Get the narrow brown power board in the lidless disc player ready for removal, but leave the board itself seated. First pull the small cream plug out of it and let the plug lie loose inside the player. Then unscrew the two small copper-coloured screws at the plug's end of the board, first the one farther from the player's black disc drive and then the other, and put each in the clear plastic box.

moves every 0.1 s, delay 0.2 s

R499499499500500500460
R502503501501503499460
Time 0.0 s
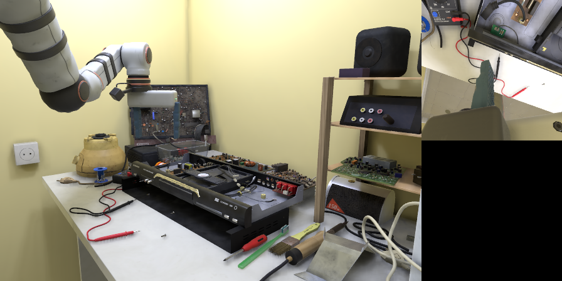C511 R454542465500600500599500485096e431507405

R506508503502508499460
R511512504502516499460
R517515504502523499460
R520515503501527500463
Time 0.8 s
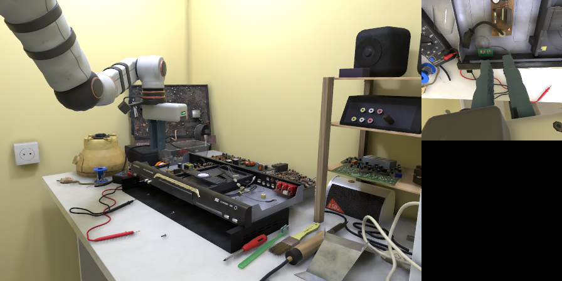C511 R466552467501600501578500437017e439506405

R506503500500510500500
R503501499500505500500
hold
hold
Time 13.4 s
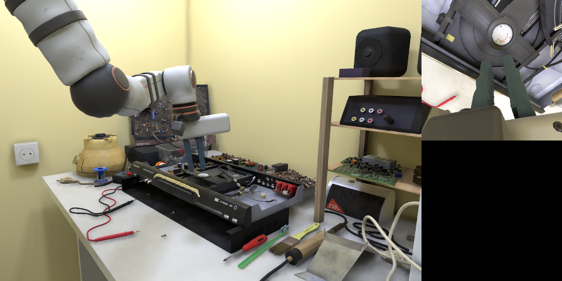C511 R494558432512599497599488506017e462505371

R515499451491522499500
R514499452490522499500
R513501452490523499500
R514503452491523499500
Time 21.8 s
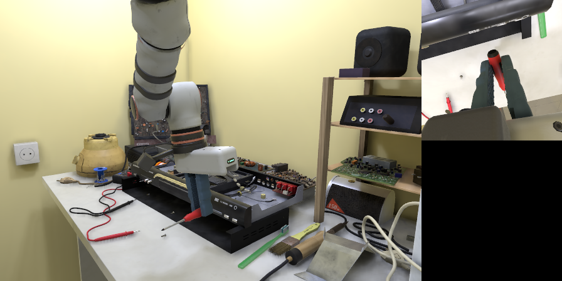C511 R497563398519598494569483429015e483474343

R491484552514499495500
R490487553514500495500
R489489554513500495500
R488490554513500495500
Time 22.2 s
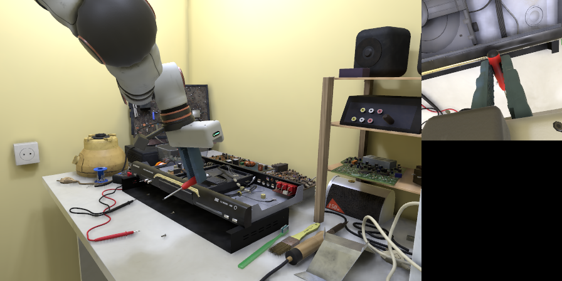C511 R494555419527595512568490428015e468496347

R487489553512501495500
R487488553511501495500
R486488552510500494500
R487489549508501494500
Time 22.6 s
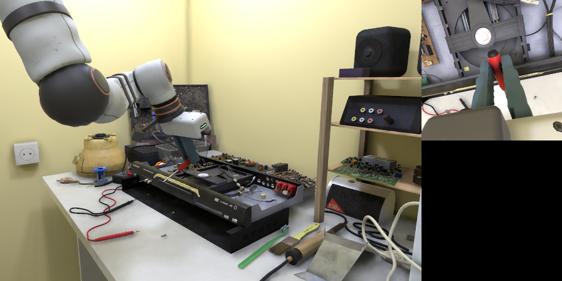C511 R489550442534590528567498426015e450511365

R487491545507501494500
R489493537506500494500
R491495529505500494500
R494498519505500495500
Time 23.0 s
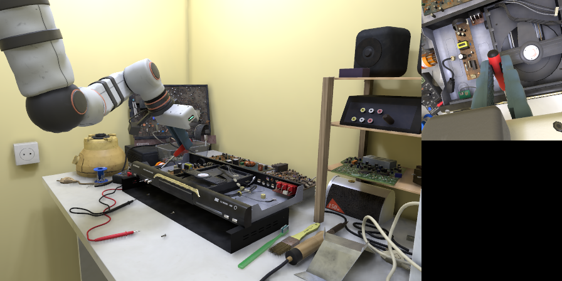C511 R484546462542583537566500425015e437512381

R496501511504500495500
R497501504
R498500501501500499500
hold
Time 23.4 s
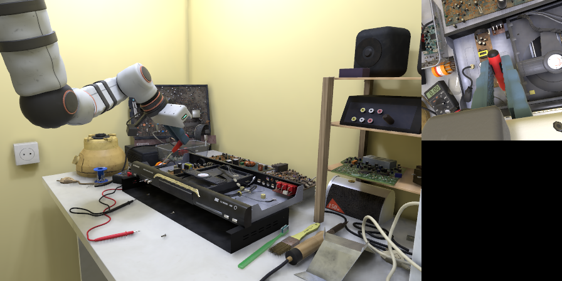C511 R482546470548577542566500425015e433512384

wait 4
R499499499
hold
hold
R498508499
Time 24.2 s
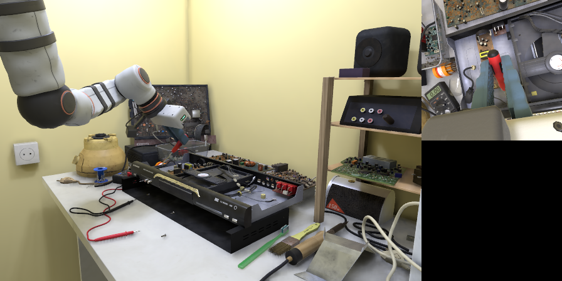C511 R482546470548577542566500425015e433512384

R497515498500500501500
R493509495497500504500
R490499492493500507500
R489493491492500509500
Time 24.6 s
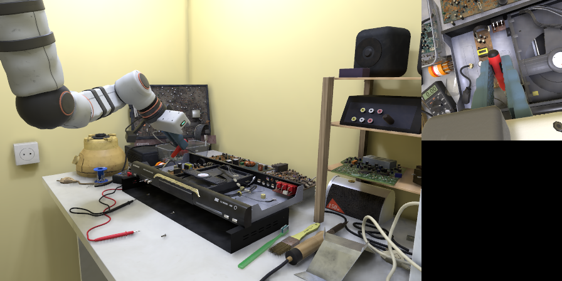C511 R481550468546579541566500425015e432512384

R489492490491500511500
R488491490490500511500
R488491490490500511500
R487492490490500511500
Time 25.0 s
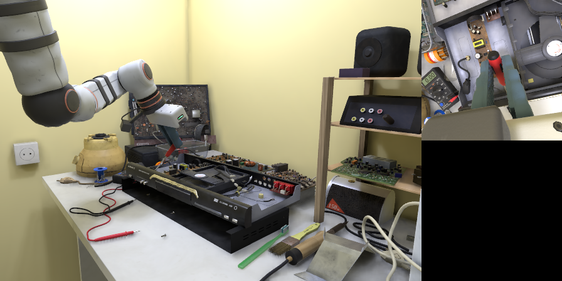C511 R477547465534589530566500425015e434511387

R487493490490500511500
R487494489490500511500
R487496488490500512500
R487496489490500512500
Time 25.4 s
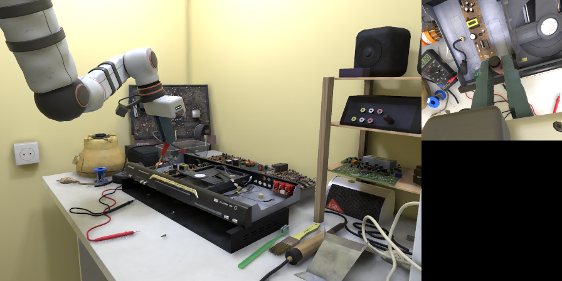C511 R472544460519597516566500425015e437509391

R487497489490500511500
R489498491492500509500
R491498493494500507500
R494499495
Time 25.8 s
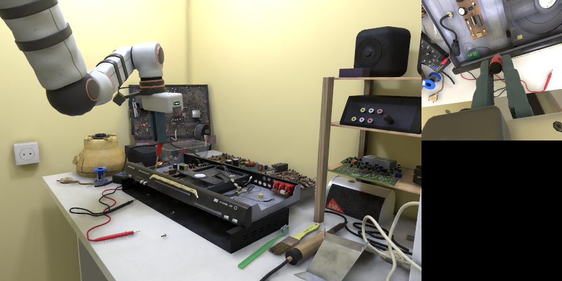C511 R467543456503600503566500424015e440507394

hold
hold
hold
R499500500499500501493
R499500500499500501493
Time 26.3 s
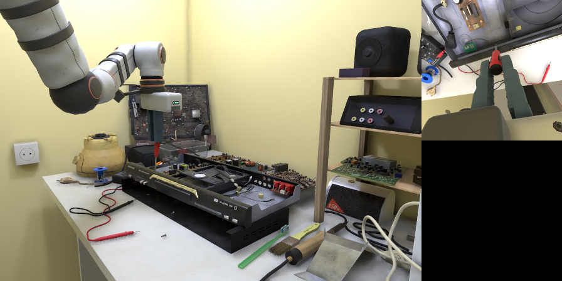C511 R466543455500600500566500425015e441507395

R499499499500500500493
hold
R501497502500505500500
R504495506500513500500
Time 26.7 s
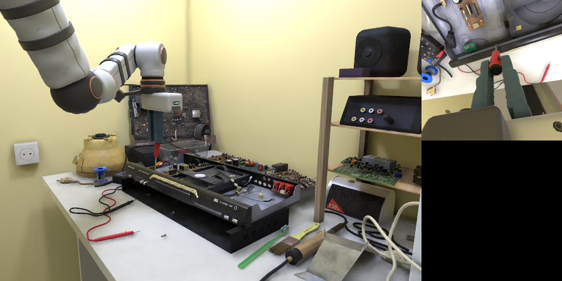C511 R466543455500600500566500425014e441507395

R506494511500526500500
R505496514500541500500
R503497515501551499500
R501498516501554499500
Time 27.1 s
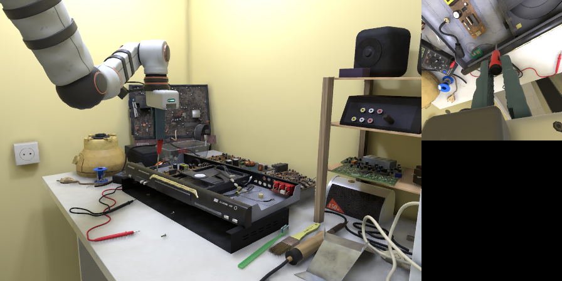C511 R468541459500600499531500405014e443504400

R501498516501554500500
R502498514501555501500
R503500513501555500500
R504502512500554500500
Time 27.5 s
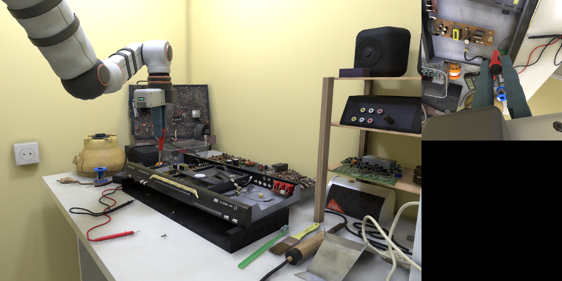C511 R469541466500600500450500413014e442500406

R504503510501549500500
R504504507501542500500
R503504503501532500500
R502502501501522500500
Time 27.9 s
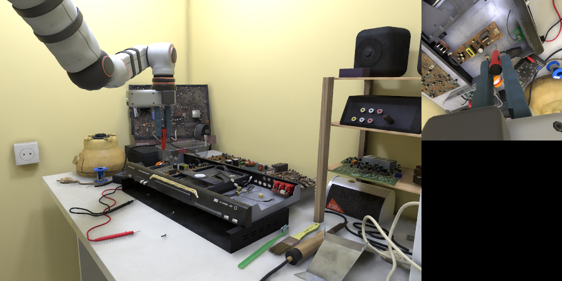C511 R471542471500600499404500470014e443496411

R501501500501513500500
hold
hold
hold
